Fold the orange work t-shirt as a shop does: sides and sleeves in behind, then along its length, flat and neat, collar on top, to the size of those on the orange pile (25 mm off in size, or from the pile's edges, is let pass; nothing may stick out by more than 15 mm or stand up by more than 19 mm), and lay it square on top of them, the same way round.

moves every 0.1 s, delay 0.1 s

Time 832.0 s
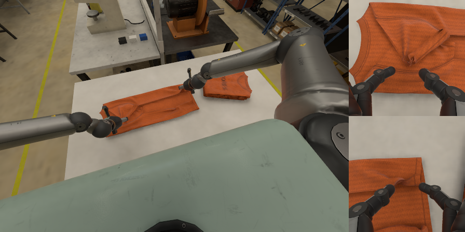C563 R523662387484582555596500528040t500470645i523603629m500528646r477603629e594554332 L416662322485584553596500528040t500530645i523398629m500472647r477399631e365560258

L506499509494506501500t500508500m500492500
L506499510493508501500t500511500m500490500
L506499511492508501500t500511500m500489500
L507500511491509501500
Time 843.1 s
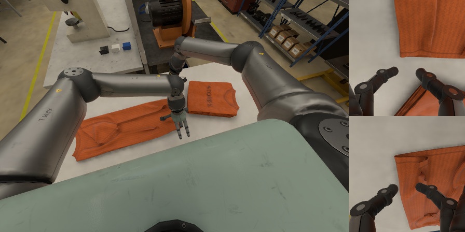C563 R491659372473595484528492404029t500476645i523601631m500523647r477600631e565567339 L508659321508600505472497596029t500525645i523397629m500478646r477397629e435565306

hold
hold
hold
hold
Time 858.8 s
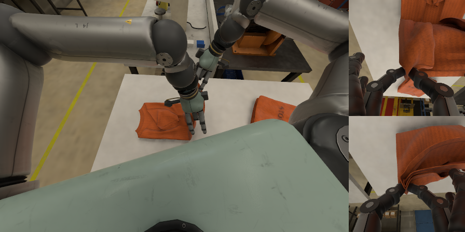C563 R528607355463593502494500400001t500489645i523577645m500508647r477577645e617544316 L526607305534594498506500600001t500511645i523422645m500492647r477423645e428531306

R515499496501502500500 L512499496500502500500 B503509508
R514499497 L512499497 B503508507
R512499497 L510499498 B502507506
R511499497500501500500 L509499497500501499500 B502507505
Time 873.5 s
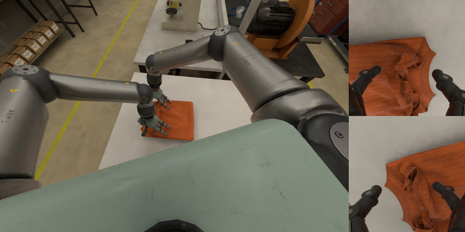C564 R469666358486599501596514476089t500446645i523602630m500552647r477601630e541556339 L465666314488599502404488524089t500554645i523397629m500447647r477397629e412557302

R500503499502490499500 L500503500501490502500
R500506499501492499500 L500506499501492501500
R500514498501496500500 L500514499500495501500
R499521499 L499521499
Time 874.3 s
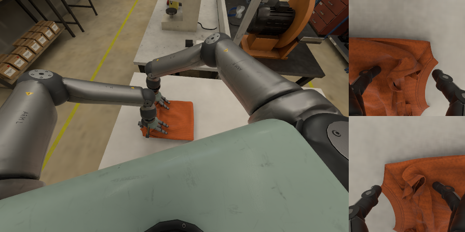C564 R466674359486599501598514488089t500446645i523602630m500552647r477601630e535561337 L462674315486599501402486512089t500554645i523397629m500447647r477397629e413562301

R488499499 L486499500e490494497
R487499500 L486499501e488495496
R486500501 L486500501e485503493
R485500501 L486500500
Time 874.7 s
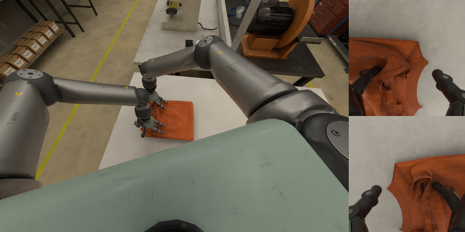C563 R461674359486599501598514488089t500446645i523602630m500552647r477601630e531561336 L456674315486599502402486512089t500554645i523397629m500447647r477397629e409561300

R485499501 L485500501
R486499501 L485499501
R487499500 L485499501
R487499500 L486499501
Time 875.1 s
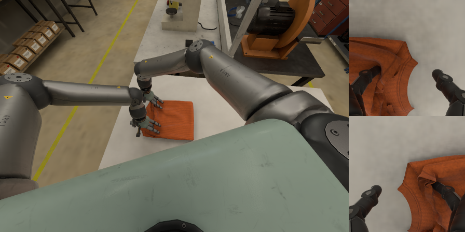C564 R454674360486599501598514488089t500446645i523602630m500552647r477601630e522563332 L449674316486599501402486512089t500554645i523397629m500447647r477397629e402561297

R488499501 L487500500
R489500500 L488500500
R490499500 L490499500
R491499499 L492499500
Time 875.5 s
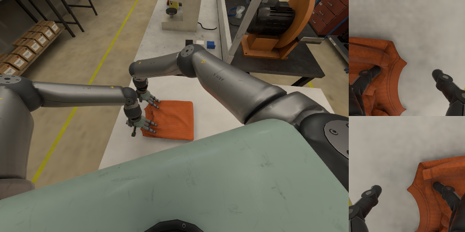C564 R449674361486599501598514488089t500446645i523602630m500553647r477601630e518564330 L444674317486599501402486512090t500554645i523397629m500447647r477397629e399560295

L496499500
R500499499 L499499500
hold
hold
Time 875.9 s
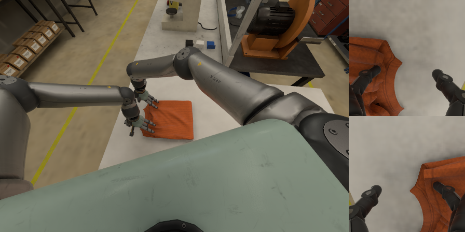C563 R447674361486599501598514488090t500446645i523602630m500553647r477601630e514565328 L442674317486599501402486512089t500554645i523397629m500447647r477397629e398560294

hold
hold
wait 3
R500495500t500505500m500497500 L500495499t500495500m500503500
R499492500t500509500m500493500 L498490499t500491500m500506500
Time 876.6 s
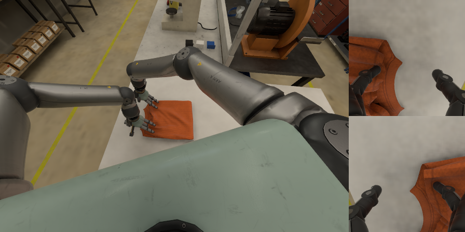C564 R447674361486599501598514488089t500446645i523602630m500553647r477601630e514565328 L442674317486599501402486512089t500554645i523397629m500447647r477397629e397560294

R498490499t500512500m500490500 L497488499t500489500m500509500
R498490497m500488500 L498488498t500491500m500511500
R499489497500499500500m500488500 L500488497500499499500t500494500m500512500
R501488498500498499500t500504500m500489500 L502488497500498499500t500495500m500512500
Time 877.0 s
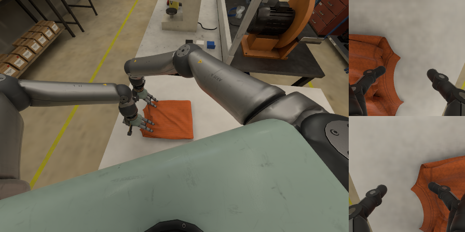C563 R446670361486599502598514488068t500456645i523602630m500543647r477601630e514563328 L441669316486599502402486512069t500544645i523397629m500457647r477397629e396557293

R503489497500498498500t500504500m500495500 L504489496500497498500t500495500m500505500
R504489495500497498500m500495500 L507489494500497498500m500505500
R504489494500497498500t500504500 L509490493500497498500t500495500
R506489494500497498500t500505500 L511490493500497498500t500495500m500502500
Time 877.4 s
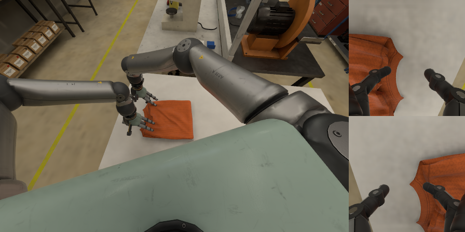C563 R446665360489599501599511492057t500460645i523602630m500535647r477601630e514559329 L443664315489599501401489508056t500539645i523397629m500465647r477397629e393555292

R508491493500497498500 L513492493500497498500t500498499m500504499e502496502
R508492493500496498500t500504499m500494499r500501499 L515493492499497498500t500493499i500504503m500511498r500503503e505496504
R508492493499497498500t500502500m500499500 L514494493499497499500t500499500i500501500m500501500r500500501
R507494494499498498500m500501500r500502498 L512495494500498499500t500499500i500499499m500497500
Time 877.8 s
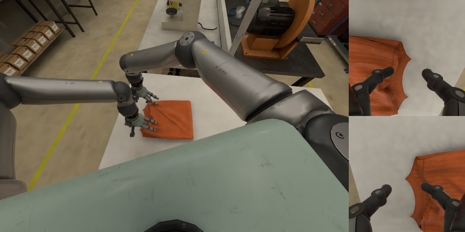C563 R449662357492600501600508497049t500464645i523602630m500531646r477601631e516555330 L448661312492600500400492503044t500534644i523399631m500472646r477398630e394553292

R505496496t500501500 L508497496m500494501r500499499
hold
hold
L501500499
R501499499
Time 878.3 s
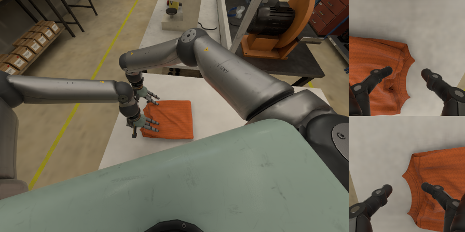C563 R450661356493600500600507498050t500465645i523602630m500533647r477601631e517554331 L451661311493600500400493502049t500534645i523397629m500467647r477399630e395553293

hold
B498496495
B492486482
B483473464
B476463450
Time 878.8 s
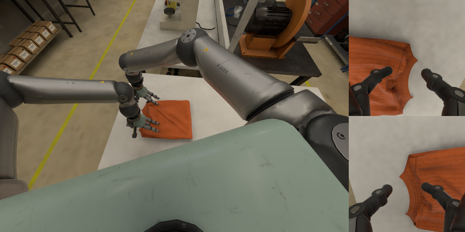C564 R451661356494600500600506498050t500465645i523602630m500533647r477601631e519554331 L452661311494600500400494502049t500534645i523397629m500467647r477399630e398553293

B473458444
B475459447
B479466456
B487480473
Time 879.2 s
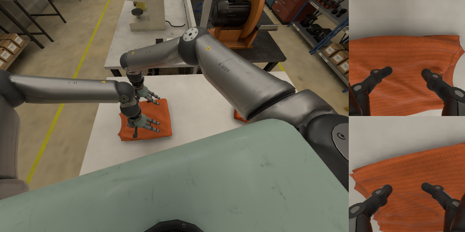C564 R450660356492600500600508498050t500465645i523602630m500533647r477601631e515554331 L451660310492600500400492502050t500534645i523397629m500467647r477399630e394553293

hold
hold
hold
hold
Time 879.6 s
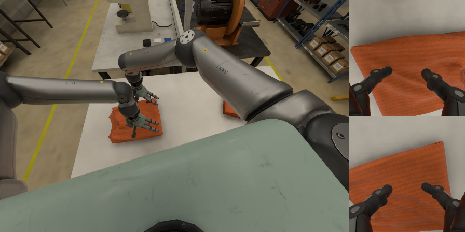C563 R449661356493600500600507498050t500465645i523602630m500533647r477601631e515554331 L450661311493600500400493502050t500534645i523397629m500467647r477399630e394554293

hold
hold
hold
hold
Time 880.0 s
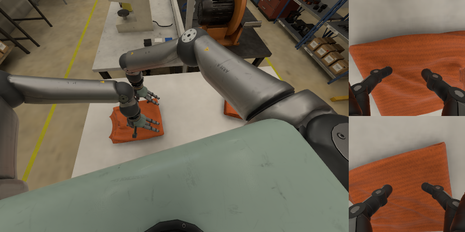C564 R450661356493600500600507498050t500465645i523602630m500533647r477601631e517554331 L451661311493600500400493502050t500534645i523397629m500467647r477399630e395554293

L498500499
hold
R503499499t500503500m500497500r500502498 L504499499t500498500m500503500
R507498500500498500500t500505500m500495500 L510499500500498500500t500495500m500505500
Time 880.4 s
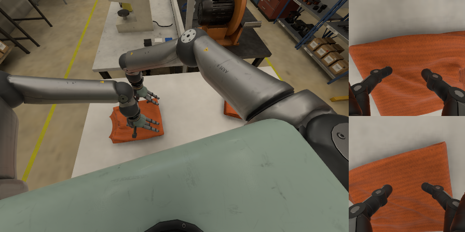C563 R450661356493600500600507498050t500465645i523602630m500533647r477601631e517554331 L451661311493600500400493502050t500534645i523397629m500467647r477399630e396554293

R510499502500496501500t500505500 L514499500500496501500m500505500
R511500503500495501500t500505500m500495500 L517500501500495501500t500495500m500505500
R512501502500495500500t500504499m500494499r500502498 L518501501500495500500t500499500m500502499
R513501502500495500500t500501500m500499500 L519502501500494500500t500495499i500503503m500509498r500501500e516502509
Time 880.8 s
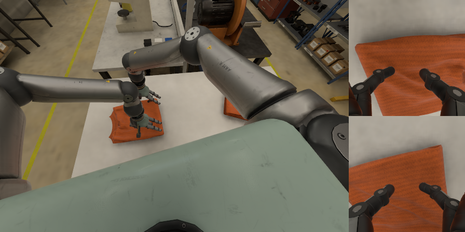C563 R453661357492600499600508503041t500470645i523602630m500528647r477600631e520553333 L455661311492600500400492497041t500530645i523397629m500472647r477399630e400555296

R514501502500494501500t500503499m500497499 L520502501500494500500t500498500i500500501m500501500r500499499e522495512
R515501503500494501500t500501500m500501500r500504497 L521502501500494501500t500496499i500501501m500505499e523495512
R515502503500494501500 L521503501500493501500t500500501i500499499m500497501r500496496e522500510
R515503503500494500500r500502498 L520503502500493500500e518505507
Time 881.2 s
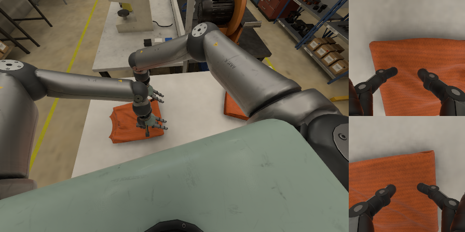C563 R459662359492600499599508512035t500472645i523602630m500525646r477601630e526552335 L465662312491600499401491487032t500527644i523399630m500477646r477400632e411554301

R514504502500495500500 L519504502500495500500
R514504502500497500500 L518505502r500498498
R514506502 L517506502
R513507502 L517507502
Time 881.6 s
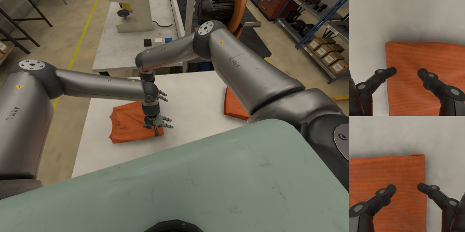C564 R464664360492600498598508519036t500472645i523602630m500526646r477602629e530552337 L472664313491600498402491481036t500528645i523399631m500474646r477401632e416557303

R512508501 L515507501r500498498
R511507500 L512507501
R509506500 L509505501
L505502500r500495495
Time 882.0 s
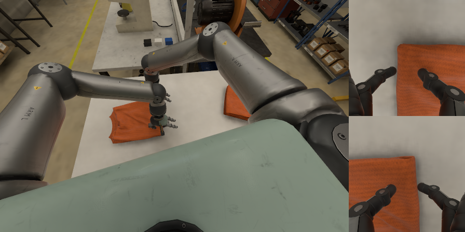C564 R469667361492600498598509519036t500472645i523602630m500526646r477602629e533554337 L478668314491600498402491481036t500528645i523399631m500474647r477403634e423560304

R501500499
hold
hold
R500501500 L500502498
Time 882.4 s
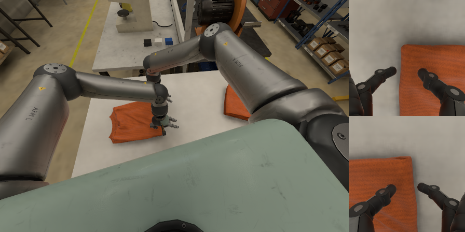C564 R471668361492600498598508519036t500472645i523602630m500526646r477602629e534554338 L480668314491600498402491481036t500528645i523399631m500474647r477402633e424561305

R499503502 L500504497
R499505503 L501506495
R499506503 L501506495
R499507503 L500506496
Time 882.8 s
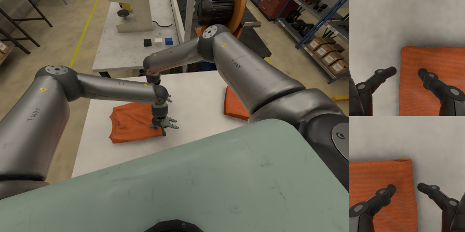C564 R470670362492600498598508519036t500472645i523602630m500526646r477602629e533555337 L480670313491600498402491481036t500528645i523399631m500474647r477402633e424562305

R500507502 L500507497
R500507500 L500508498
R500508499 L501508498
R501508499 L500508499
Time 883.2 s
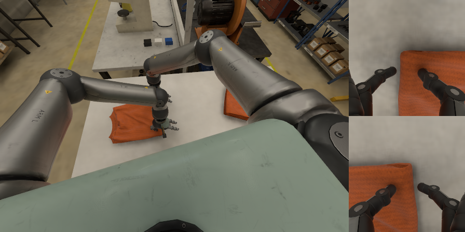C564 R470674363492600498598509519036t500472645i523602630m500526646r477602629e531559336 L480674313491600498402491481036t500528645i523399631m500474647r477402633e425565304

R501508498 L500508499
R500507499 L500507499
R500507499 L500507499
R500506499 L500506499
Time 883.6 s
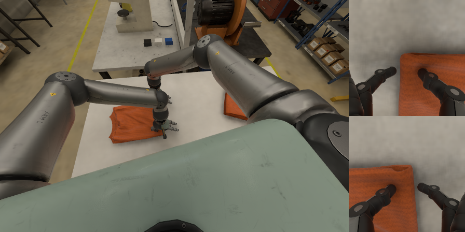C564 R470677363492600498598508519036t500472645i523602630m500526646r477602629e530561336 L480677312491600498402491481036t500528645i523399631m500474647r477402633e425567304

R500505499 L500505499
R501503499 L500503499
hold
hold
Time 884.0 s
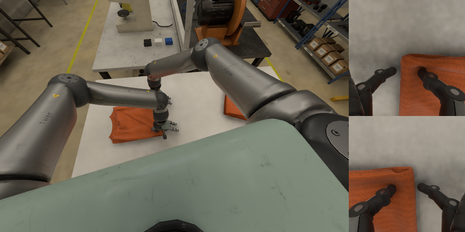C563 R470680364492600498598509519036t500473645i523602630m500526646r477602629e529563335 L480679313491600498402491481036t500528645i523399631m500474647r477402633e426568304

hold
R499500498t500503500m500498500 L499502499t500496500m500503500
R498500498t500504500m500496500 L498501498t500495500m500505500
R497500498t500504500 L497501498t500495500
R498500498t500504500m500496500 L497502498t500495500m500505500
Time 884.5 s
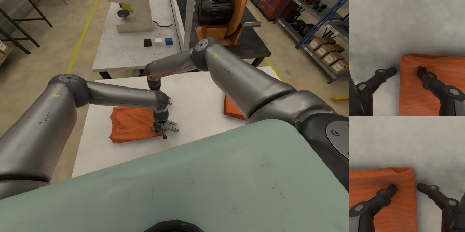C563 R469680364491600498598509519032t500475645i523602630m500525646r477602629e529563335 L479679313491600498402490481032t500526645i523399631m500476647r477402633e426568304

R498500498t500504500m500496500 L497502498t500495500m500505500
R498500498t500504500 Lt500495500m500505500e497498500
R498501498m500496500 L497502499t500495500m500505500
R498500498t500504500m500496500 L497502498t500501500m500505500
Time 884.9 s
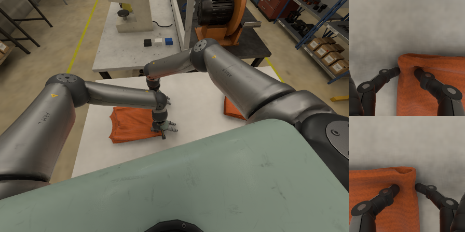C563 R468679363491600498598509519024t500479644i523602630m500521646r477602629e528563335 L478679313491600498402491481021t500521645i523399631m500482647r477402633e425567304

R498500498m500496500 L497502498t500501500m500505500
R497501498t500503501m500495500 L497502498m500506500
R498501498t500503501m500495500 L497502498m500506500
R498500498t500503501m500495500 L497501498m500507499
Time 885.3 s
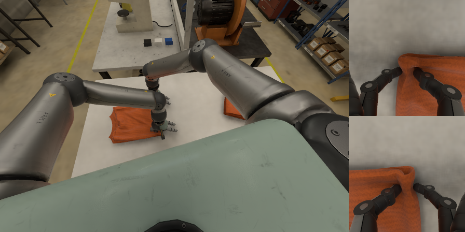C563 R467679363491600498598509519018t500482644i523602630m500518647r477602629e527563334 L477679312491600498402491481017t500520644i523399631m500485647r477402633e424567304

Rt500504501m500495500 Lm500507499
Rt500505500m500494500 L498502499m500508499
Rt500505500m500493499
Rt500506500m500493499 Lt500501501m500508499
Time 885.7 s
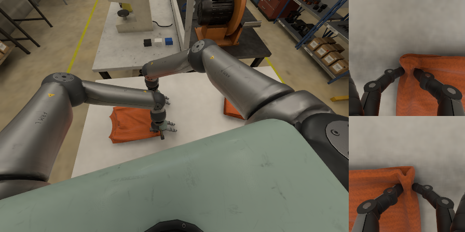C563 R466679363491600498598509519012t500486645i523602630m500515648r477602629e526563334 L476679312491600498402491481013t500521644i523399631m500490648r477402633e423567304

Rt500501500m500492499 Lt500498500i500499499m500508497
Rt500508497i500499500m500486495r500498501 Lt500490497i500501501m500518491r500498498
R501502499t500516493i500496503m500475488r500494505 Lt500483494i500504503m500528484r500501501
Rt500522489i500494505m500468482r500494505 Lt500481493i500507505m500528483r500504503
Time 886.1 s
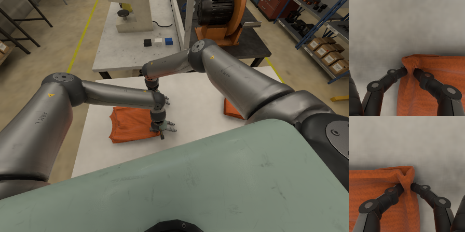C563 R466679363491600498598509519007t500487645i523601630m500512648r477601630e526563334 L476679312491600498402491481006t500519644i523400632m500496646r477403634e423567304

Ri500494505r500494505 Li500507505r500505503
Ri500494505m500471484r500494505 Li500507505r500505504
Rt500518491i500494505r500493505 Li500507504r500507504
R500500498i500493505r500493504 L500500499i500507504r500507504
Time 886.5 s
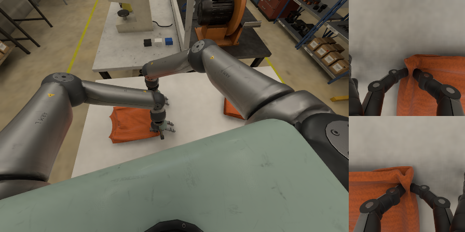C563 R466679363491600498598509518003t500490644i523594636m500510647r477594636e526563334 L476679312491600498402491481003t500518644i523408638m500497646r477408638e423567304

R500495498i500493504r500493504 L499495498500500499500i500507504
R499489499i500496502r500493504 L499489498i500507504r500506503
R498483499i500496502m500472484r500493504 L499485498500500499500i500507504r500506503
R499481498i500494503r500493504 L499482498501500498500i500507503r500506503
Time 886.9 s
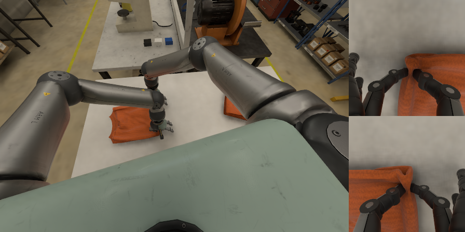C564 R466675363492600498598509519002t500490644i523587641m500510647r477584642e527560335 L476675312492600498402492481003t500518644i523418643m500497646r477418643e421564303

R501480498i500493504r500494503 L500480499r500505502
R502479499500500501500i500494503 L501479499500500499500
R503477500i500496502r500497501 L503478500500500498500
R506477500 L504477500500500498500e494486500
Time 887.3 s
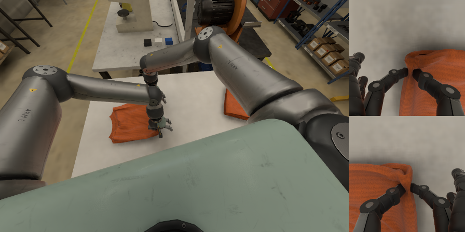C563 R466668363491600498598509519002t500490644i523580644m500510647r477579645e530555336 L476667312494600499402494481003t500518644i523423645m500497646r477422645e419561303

R507476500i500498501 L506477500500500498500e497484501
R508476500 L507476500500500498500m500526484
R508475500500499501500 L508475500500500498500
R509475501 L509475500501500498500
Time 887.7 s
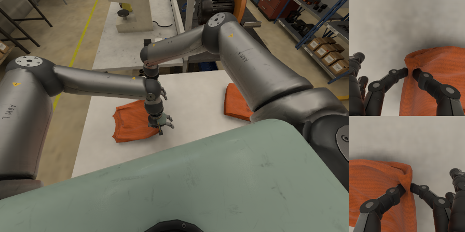C564 R469658363490600498598510519002t500490644i523578645m500510646r477577645e535548338 L479658312498600499402498481003t500518644i523423645m500497646r477423645e417554303

R509475501 L508476501501500498500
R509475500 L508476501500500497500e498479500
R509476500499500501500 L509476500500500497500e500473501
R510477501 L510476500501500497500e502477500
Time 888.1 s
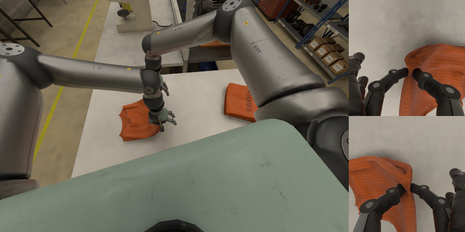C564 R473647364490599498598511519002t500490644i523578645m500510646r477577645e541541339 L483647313502600500402502481003t500518644i523423645m500497646r477423645e416547304

R511477502500500501500 L510478501501500497500
R511478500 L510478501500500497500
R511477501 L510478501500500497500
R511478501500500501500 L511479501501500497500
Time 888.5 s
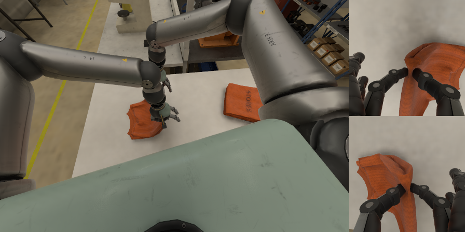C564 R477638365488599498597512519002t500490644i523578645m500510646r477577645e548535340 L487638314506600501402506481003t500517644i523423645m500497646r477423645e416540303

R511480501 L511481501501500497500
R512482501 L511482500500500497500
R511483501499500500500 L510483500500500497500
R510483501 L509484501
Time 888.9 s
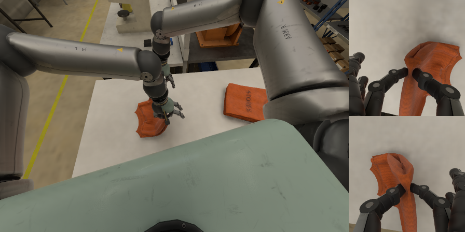C564 R482630366487599498597513519002t500490644i523578645m500510646r477577645e554530339 L492630315511599502402511481003t500517644i523423645m500496646r477423645e416536303

R509485501 L509485501501500498500
R508487500500500501500 L508487500501500498500
R505492499 L505492499
hold
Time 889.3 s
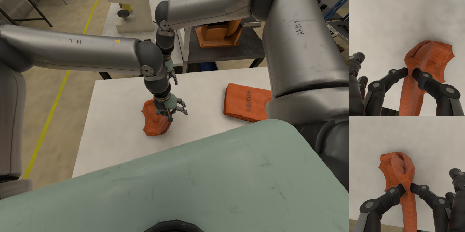C564 R486624366486599497597514519002t500490644i523578645m500510646r477577645e559527338 L496624316513599503403514481003t500517644i523423645m500496646r477423645e417534303

R500499499
hold
hold
hold
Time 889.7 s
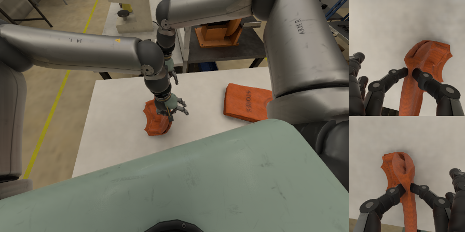C564 R486624367486599497597514519002t500490644i523578645m500510646r477577645e560526338 L496624316513599503403514481003t500517644i523423645m500496646r477423645e417533303

hold
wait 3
R503494499 L502494499500500499500
R506488500 L505488499500500498500
R508484500 L508485499
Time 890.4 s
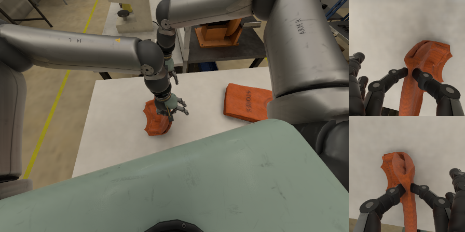C564 R487624367486599497597514519002t500490644i523578645m500510646r477577645e561526338 L496624316514599503403514481003t500517644i523423645m500496646r477423645e417533303

R509483500 L509484500501500498500e503490498
R510483500 L510483501501500498500
R510482501 L510481500500500498500
R510480501 L511480501500500497500e504484497
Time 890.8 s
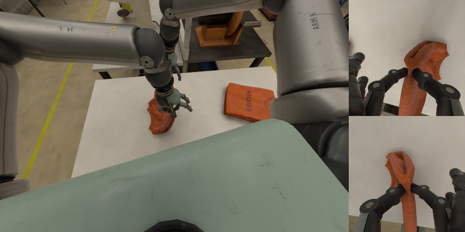C564 R491616367486599497597514519002t500490644i523578645m500510646r477577645e565522337 L500616316516599503403517481003t500517644i523423645m500496646r477423645e418528302

R512479501 L511480501500500497500e505477495
R512479501 L511479501501500497500
R513478501 L512478501501500497500
R513478501 L513479501
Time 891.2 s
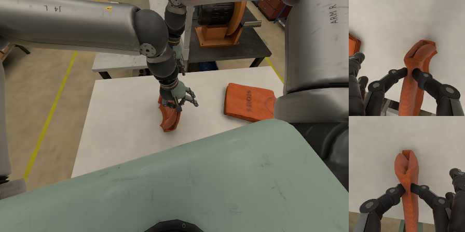C564 R496606369486599497597514519002t500490644i523578645m500510646r477577645e571516334 L506606318521598504404521481003t500517644i523423645m500496646r477423645e421520301

R513478502e506487494 L513479501500500497500
R514479502 L513479501501500497500
R513478501 L513478501501500497500
R513478500 L513479500500500497500
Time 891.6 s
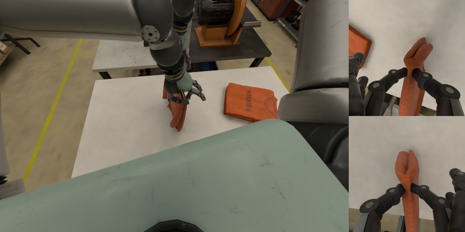C564 R502597370486599497597514519002t500490644i523578645m500510646r477577645e575511331 L512597319525597505405525482003t500517644i523423645m500496646r477423645e423516300

R514478501e505486492 L514478501501500497500
R514479501e503482490 L514479502501500498500
R514479501e503485491 L514480501500500498500m500527483
R514480501 L513480501500500498500
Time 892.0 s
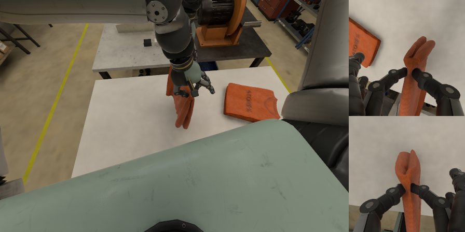C564 R508590371486599497597514519002t500490644i523578645m500510646r477577645e578506328 L517590320528596505406528482003t500517644i523423645m500496646r477423645e426513299

R513481502 L512481501501500498500
R512481502 L512482501501500498500
R512482501e501488492 L512483501501500498500
R511483500e499485490 L511483501501500498500
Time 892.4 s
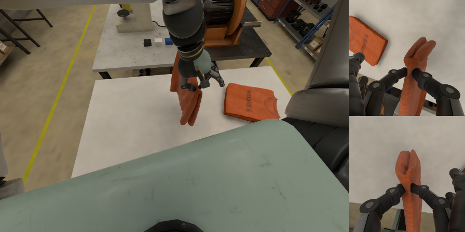C564 R514581372486599497597515519002t500490644i523578645m500510646r477577645e581502324 L523582321530595506407531482003t500517644i523423645m500496646r477423645e430510299

R510484500e499488492 L510485500500500498500
R510486500 L509486500500500498500
R508488500 L508488500
R505493500 L505493500
